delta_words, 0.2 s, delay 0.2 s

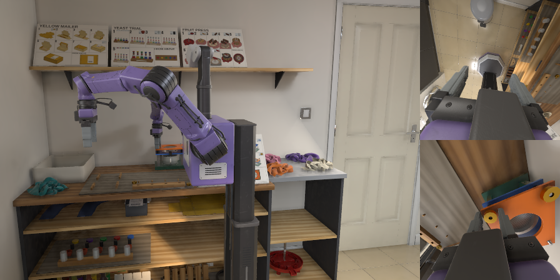R -347 407 2059, 0 100 0, 6 0 100, 37. L -447 209 1159, 0 100 0, -18 0 98, 94. Base. Camera 1417, 0 17 98, 100 0 0

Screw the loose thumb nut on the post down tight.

R right 0 cw 12 close 17 L right 0 B500500500
